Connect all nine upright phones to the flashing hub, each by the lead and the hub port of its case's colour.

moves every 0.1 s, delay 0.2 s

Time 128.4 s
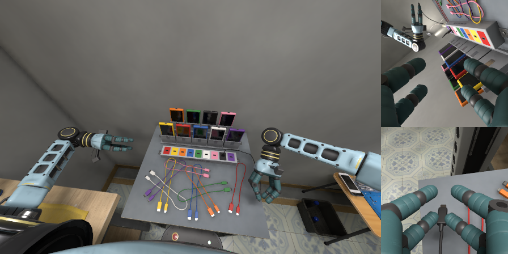C548 R564626287478569431404496527014t519485631i519515631m481508628r481485631e617560266 L432616330598521498485578561042t519529631i519471631m481471631r481529631e391596256

R473468559530498494500
R473469560529498494500
R473470560528498494500
R473470560527498494500e474480526
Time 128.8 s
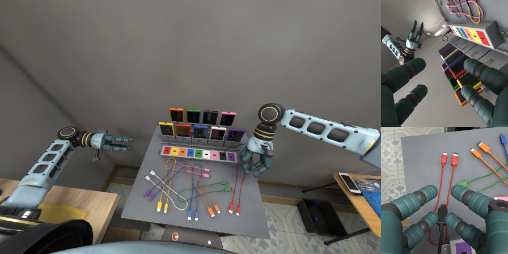C548 R556614308486591460403495523014t519485631i519515631m481508628r481485631e612553273 L432616330598521498484578561042t519529631i519471631m481471631r481529631e391596255

R473471560526498493500e471480526
R473472561526498493500e468479525
R472473561526498493500
R472474561527498493500
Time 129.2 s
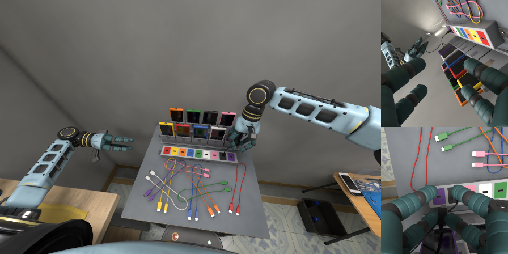C548 R547605329494599489402497519014t519485631i519515631m481507628r481485631e603547282 L432616330598521498484578561042t519529631i519471631m481471631r481529631e391596255

R472476561527498492500
R469481560526498492500
R467487558524498492500
R468498545518498495500
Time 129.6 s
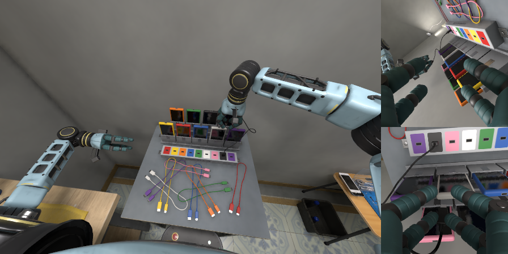C548 R537596350503598518401500516014t519485631i519515631m481507628r481485631e590541289 L432615330598521498484578561042t519529631i519471631m481471631r481529631e391595255

R473508530
R483511514
R492508505
hold
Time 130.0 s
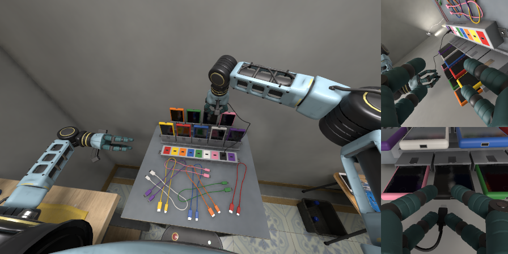C548 R527595365508593536401503515014t519485631i519515631m481507628r481485631e579542294 L432615329598521498485578561042t519529631i519471631m481471631r481529631e392595255

hold
hold
R501500499500501499500
R500500499500502498500
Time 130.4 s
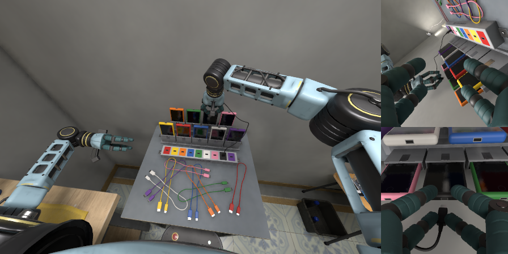C548 R526596366508593537401503514014t519485631i519515631m481507628r481485631e578543294 L432615329598521498484578561042t519529631i519471631m481471631r481529631e391595255

R500501499500504497500
R499502499500505496500e485496504
R498502499499506495500
R498502500499506495500
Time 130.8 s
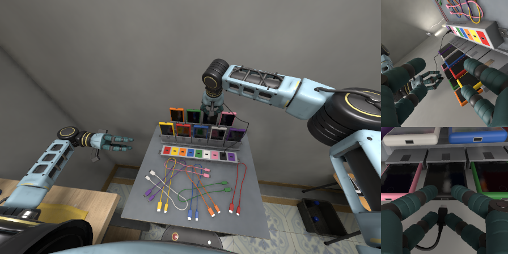C548 R525597366511593536402505517014t519485631i519515631m481507628r481485632e576542295 L432615330598521498484578561042t519529631i519471631m481471631r481529631e391595255

R498502499499506495500
R499503499
R500504499
R501505498
